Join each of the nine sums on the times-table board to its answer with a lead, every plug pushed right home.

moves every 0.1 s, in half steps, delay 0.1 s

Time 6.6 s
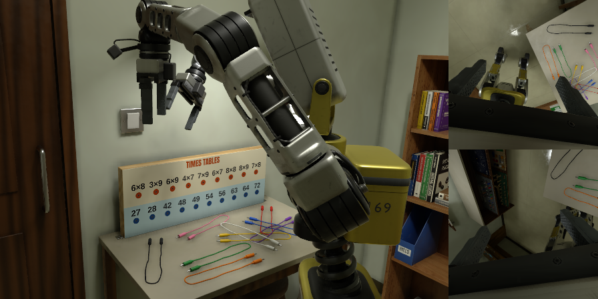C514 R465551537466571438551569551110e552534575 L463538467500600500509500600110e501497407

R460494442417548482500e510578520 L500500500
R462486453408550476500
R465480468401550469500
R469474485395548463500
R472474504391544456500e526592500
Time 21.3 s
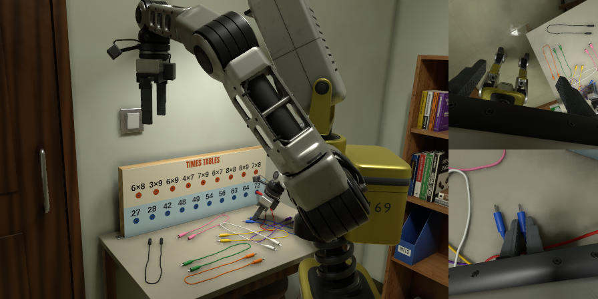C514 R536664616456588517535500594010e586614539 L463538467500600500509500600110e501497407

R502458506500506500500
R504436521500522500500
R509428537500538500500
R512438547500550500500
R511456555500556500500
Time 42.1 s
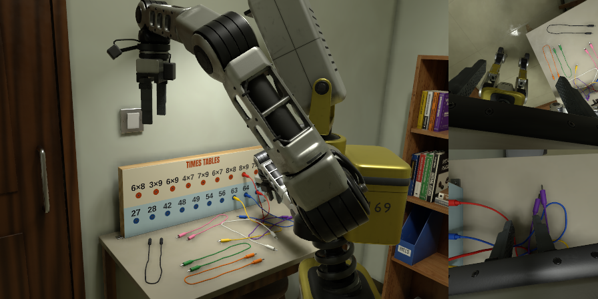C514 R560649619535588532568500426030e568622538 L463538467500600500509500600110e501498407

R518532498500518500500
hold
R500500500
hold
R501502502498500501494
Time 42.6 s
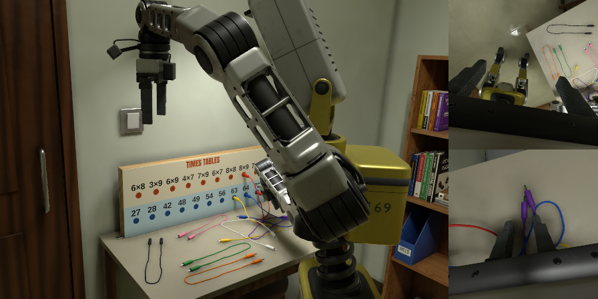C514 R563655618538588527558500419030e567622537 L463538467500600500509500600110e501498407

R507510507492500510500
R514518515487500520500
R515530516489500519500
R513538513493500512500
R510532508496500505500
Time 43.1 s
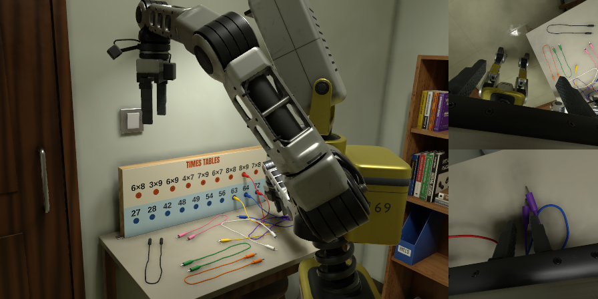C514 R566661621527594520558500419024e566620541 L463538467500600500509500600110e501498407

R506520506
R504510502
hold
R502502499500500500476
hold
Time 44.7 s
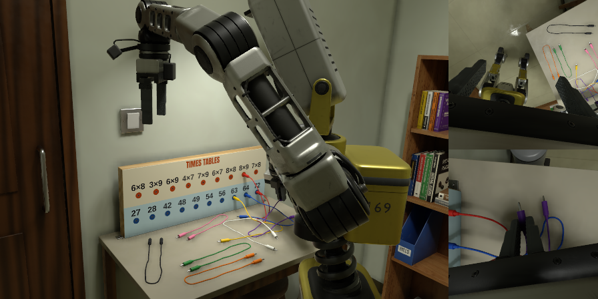C514 R564642626518593533588500452010e575616544 L463538467500600500508500600110e501498407

R481442522506434498500e536476512
R480446520506436498500
R480446520507436500500
R480448520507436500500
R479452519506434501500
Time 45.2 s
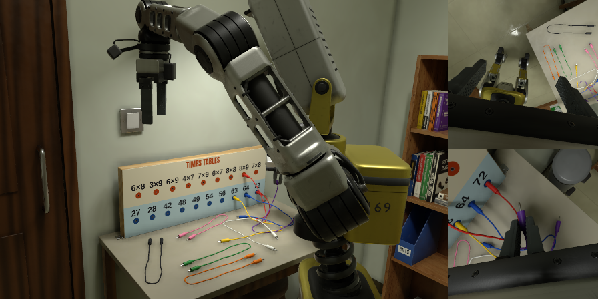C514 R558627632495590543599500510010e583610548 L463538467500600500509500600110e501497407

R477458520506434501500
R475468521507438503500
R470502531504450502500
R467534541503466501500
R466536546503484501500
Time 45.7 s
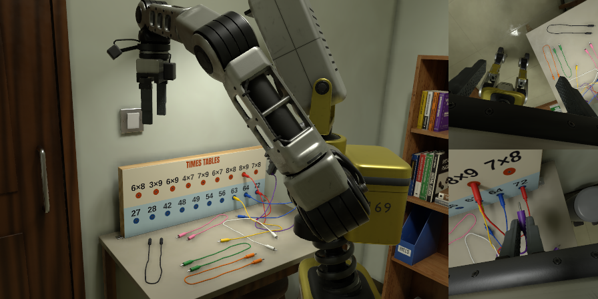C514 R551624640473588538583500556010e584603554 L463538467500600500508500600110e501497407

R468520542
R480506525
R494502509
R500500500500500500500
R500500500
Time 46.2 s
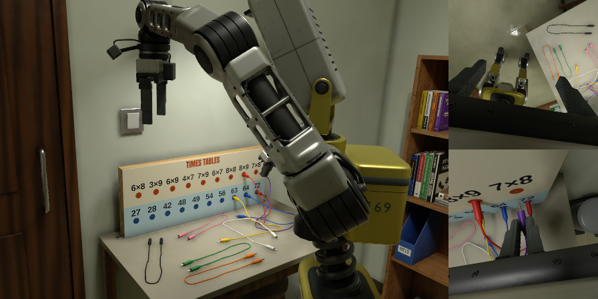C514 R547627645472588539581500558010e580601558 L463538467500600500509500600110e501497407

hold
hold
hold
R494502509495500496500
R488502518491498494500
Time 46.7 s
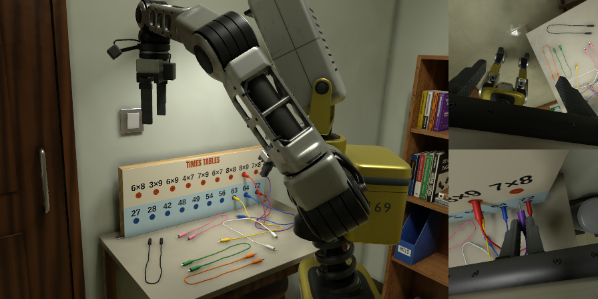C514 R546627646473589537581500558010e579600559 L463538467500600500509500600110e501497407

R485498521
R488498518499500498500
R489498516
R489500516
R486500519
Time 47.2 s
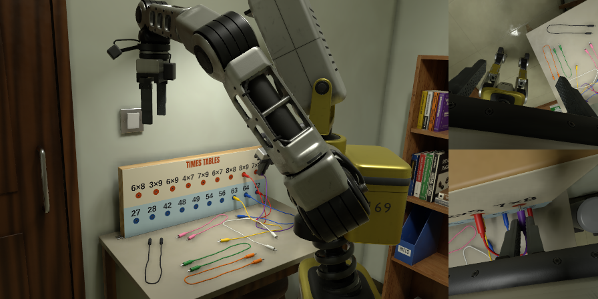C514 R543627651475591534581500559010e575595564 L463538467500600500509500600110e501497407

R485500521
R481502526
R481502529
R481500529
R485500524
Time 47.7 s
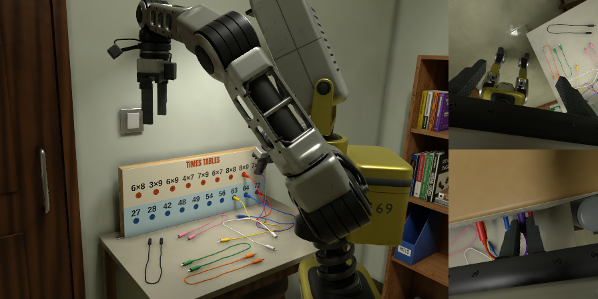C514 R541627653476592532581501558011e572591568 L464537466500600500509500600110e501497407

R495500508
R504500495
R506500494
hold
hold
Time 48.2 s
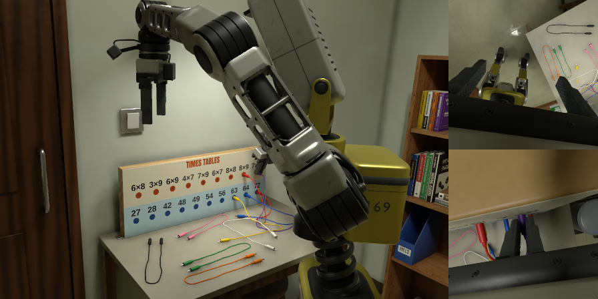C514 R541627653475590535581500559010e574594566 L463538467500600500508500600110e501497408

R503498493
hold
hold
R506498494500500500515
hold
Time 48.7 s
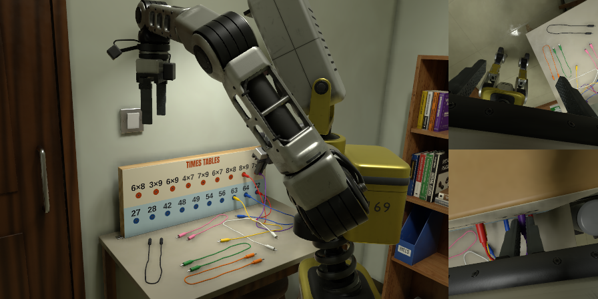C514 R541627653475590535581500558022e574594565 L463538467500600500509500600110e501497407

R504498495
hold
hold
hold
hold
R510484486498504501500
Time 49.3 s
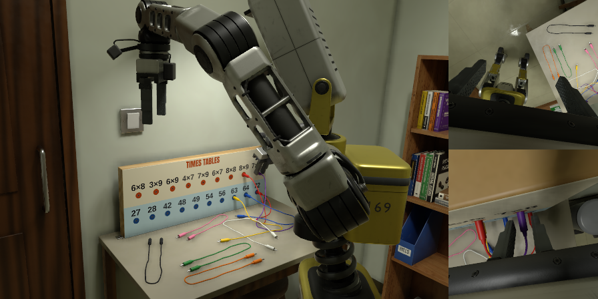C514 R542627652475590535581500558025e574595565 L463538467500600500509500600110e501497407

R524474470500510500500
R547492451500524500500
R563522435501540502500
R572548427501550502500
R574562423503554501500
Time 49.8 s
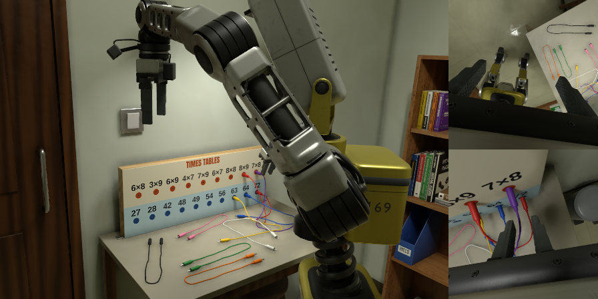C514 R553627640482590541592500539025e583606551 L463538467500600500509500600110e501497407

R576568422503554501500
R576570422503554501500
R574570426502554499500
R568570432500550500500
R553564456500536500500
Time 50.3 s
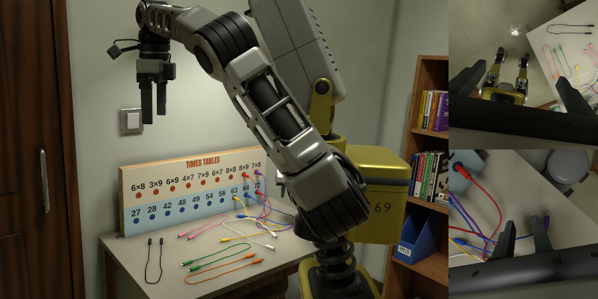C514 R572645620505589546600500490025e585621526 L463538467500600500509500600110e501497407

R535554480500524500500
R516532495
R506512498
hold
R500500500
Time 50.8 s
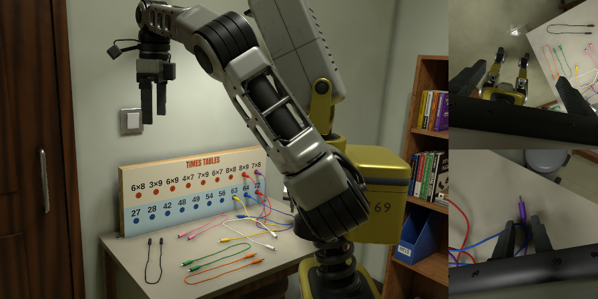C514 R579654615511589545597500475025e584622521 L463538467500600500509500600110e501497407

R498504501500500500497
R502516506502504499500
R503528512502506499500
R504538517
R505538518500502500500
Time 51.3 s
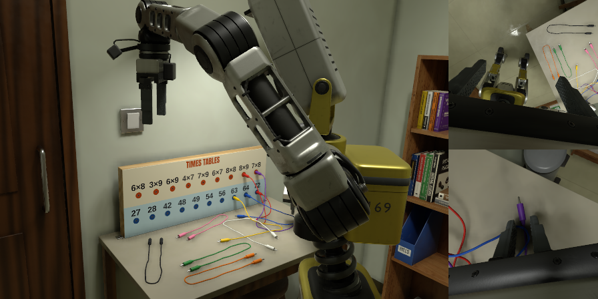C514 R579659617513588545596500473022e582623522 L463538467500600500509500600110e501497407

R504530514
R504520509
R502510503
R501508502
R501508502499502498478
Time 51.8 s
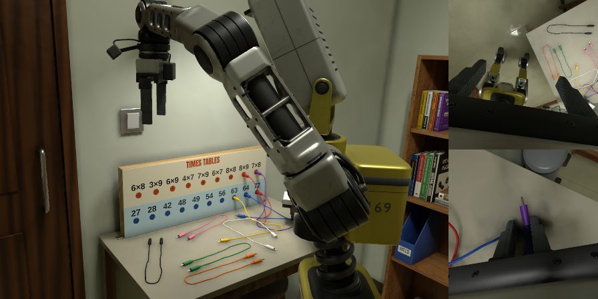C514 R580664620513588546596500472022e582623523 L463538467500600500509500600110e501497407

hold
hold
hold
hold
hold
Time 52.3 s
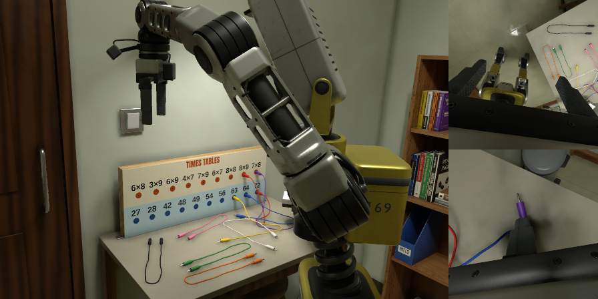C514 R580663620514588546596500472000e581623524 L463538466500600500509500600110e501497407

R502512499498500501526
hold
hold
R501510502
R498492497
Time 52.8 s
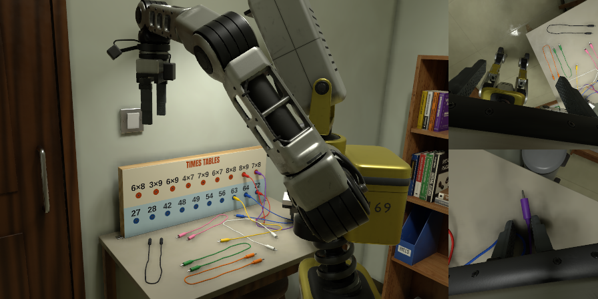C514 R580664620514588545596500472026e581623523 L463538467500600500509500600110e501497407

R496474486
R496458479
R494452476
R495462482
hold
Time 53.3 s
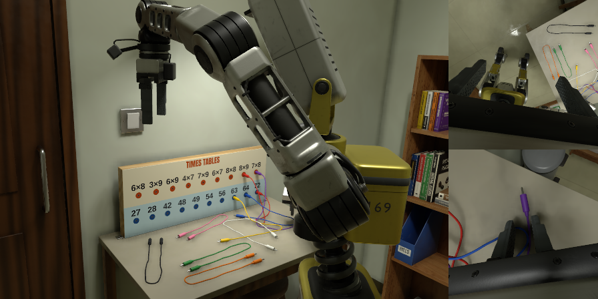C514 R579656615513588545596500472026e583623521 L463538467500600500509500600110e501497407

R499498498
hold
hold
R510510515
R518522531
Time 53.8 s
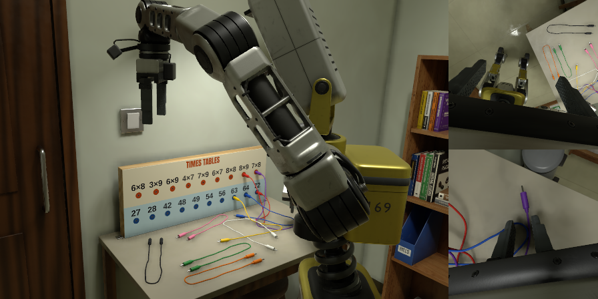C514 R579655616514588545596500472026e583623521 L463538467500600500509500600110e501497407

R521534539
R516540535
R511536524
R504526514
R502512506500500500500
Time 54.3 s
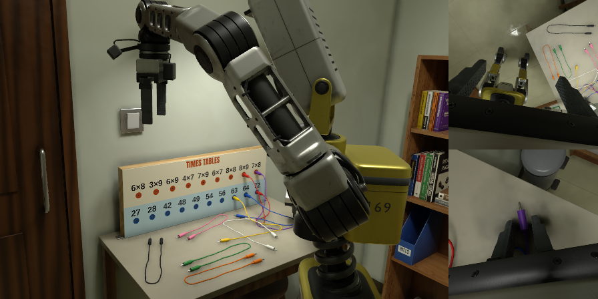C514 R583664623513588545596500472026e582622527 L463538467500600500509500600110e501497407

hold
R500502500500500500474
hold
hold
hold
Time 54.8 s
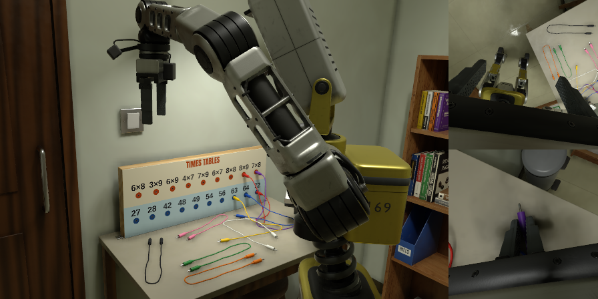C514 R583664624513588545596500472010e582622527 L463538467500600500509500600110e501497407

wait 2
R502478499
R500450500500498500500
R494418502500488500500
R483404496500478500500e534480516
R454406487500474500500
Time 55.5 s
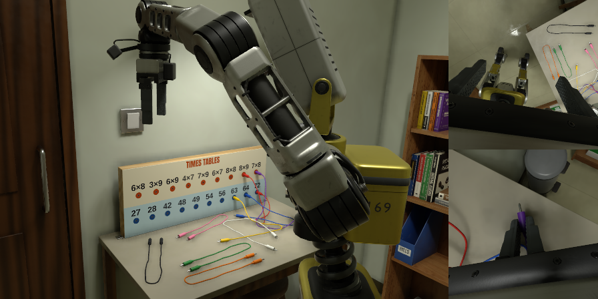C514 R582649623510588546598500480010e586619529 L463538467500600500508500600110e501498407

R424420478500472500500
R406432473498472501500
R399440470498474501500
R398442468500476500500
R398444468500478500500
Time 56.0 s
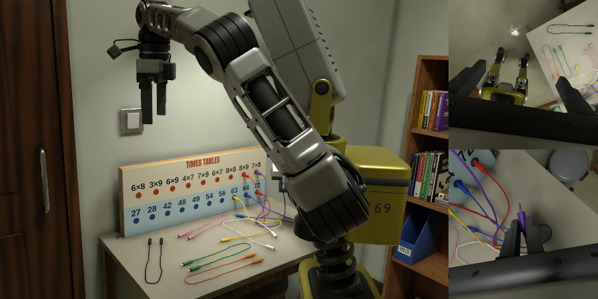C514 R558631616498588547600500504010e585618533 L463538467500600500509500600110e501498408

R397444469498478501500
R397446469498476501500
R392452470500474500500
R393468474500470500500
R403512489500466500500
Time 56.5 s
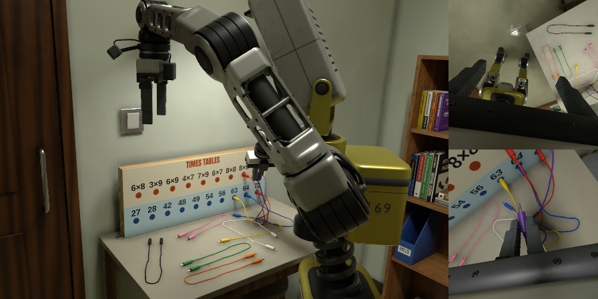C514 R530618608488588545596499527010e576615545 L463538467500600500509500600110e501498408

R419560507498462501500
R444592520499464503500e507506486
R462606527501468502500
R471606533501474502500
R473596536500482500500
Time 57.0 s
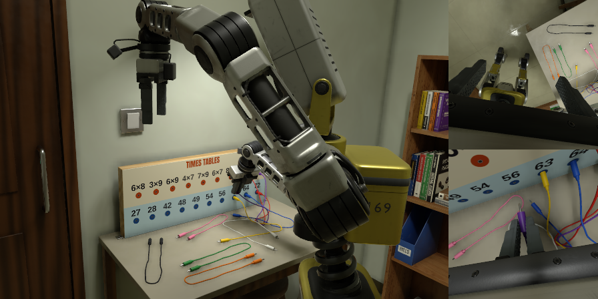C514 R515640613475588539584500554010e575617543 L463538467500600500509500600110e501498407

R474572538500490500500
R480548535
R490524521
R497508507
hold
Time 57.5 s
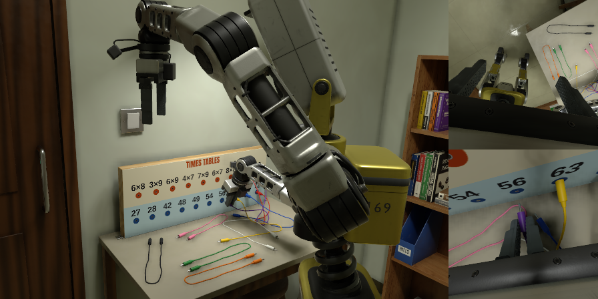C514 R510651620473589538581500558010e571616545 L463538467500600500509500600110e501498407

hold
R497502509
R490500518
R487500520
R488500518
R486500516
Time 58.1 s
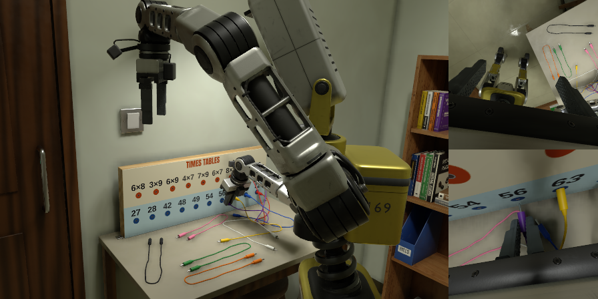C514 R508651623473589538581500558010e568615548 L463538467500600500509500600110e501498407

R486500516
R488500518
R485500521
R483500525
R481500526
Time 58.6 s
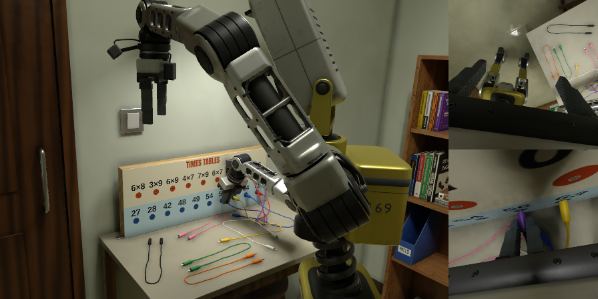C514 R506651626474589537581500558011e564613551 L464538466500600500509500600110e501498407

R483500525
R485500524
R493500512
R501500502
R502500499
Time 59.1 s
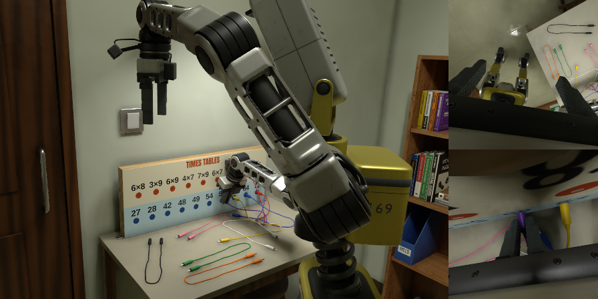C514 R506651627474590536581500558010e565613551 L463538467500600500508500600110e501498407

hold
R500498500
hold
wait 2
R500498500501500502515
hold
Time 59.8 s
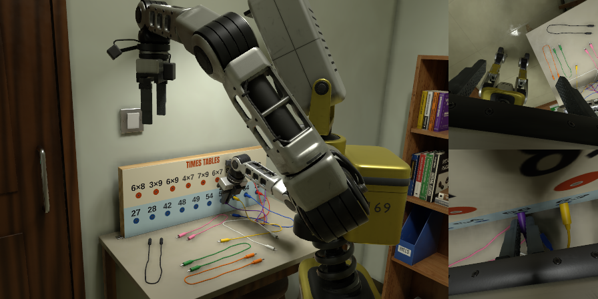C514 R506651626473589538581500558010e565614551 L463538467500600500509500600110e501498407

hold
hold
hold
hold
R506482491
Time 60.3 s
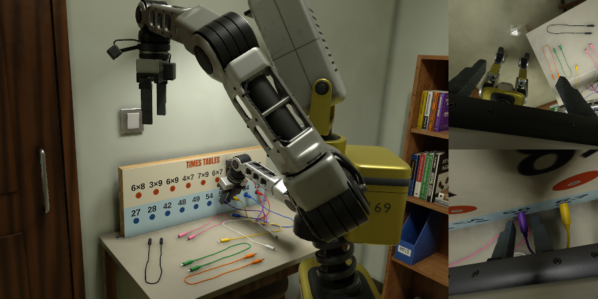C514 R506651627473588538581500558025e566614550 L463538467500600500509500600110e501498407

R515468483500496500500
R534472483499484498500
R549488487495472496490
R553502494494468494500
R546508497495472496500
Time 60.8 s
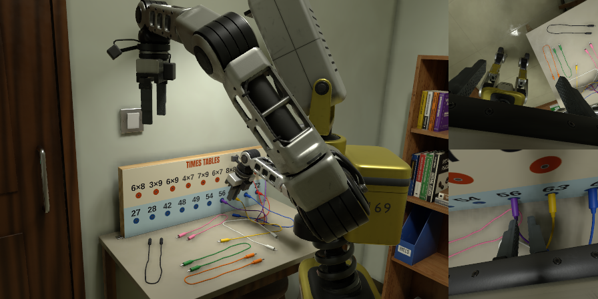C514 R515646623469590531570500571015e574612550 L463538467500600500509500600110e501498407

R528508499498482497500
hold
R500500500500500500500
R500500500
R500504500
R500520500
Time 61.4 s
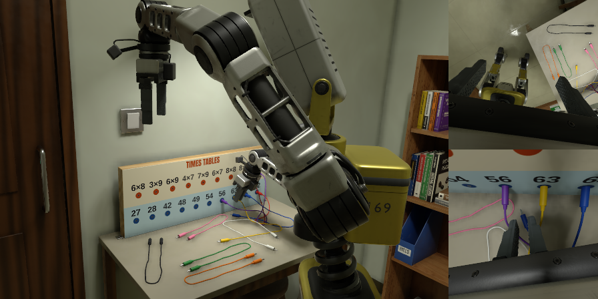C514 R519647623468591528565500576015e577611550 L463538467500600500509500600110e501498407

R501536497500500500507
R501548497
R499552498
R500550500
R500546500
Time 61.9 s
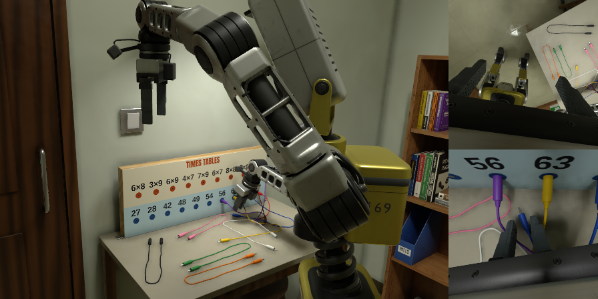C514 R519659622468591527565500576022e576614547 L463538467500600500509500600110e501498407

R500536500
R500526500
R500514500
hold
hold
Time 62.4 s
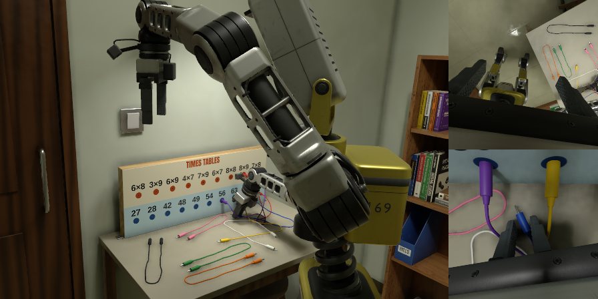C514 R518664622467590528565500576022e575615546 L463538467500600500509500600110e501498407

R502504499499500498478
hold
hold
hold
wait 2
R502482499
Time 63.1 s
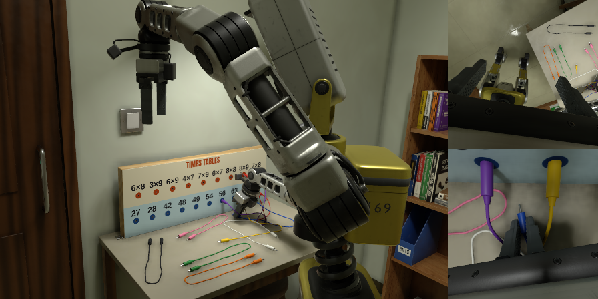C514 R518664622468591527565500576011e575615546 L463538467500600500509500600110e501498407

R503458498500502500500
R503436498500508500500
R505426497500514500500
R504420500500520500500
R505416504500522500500
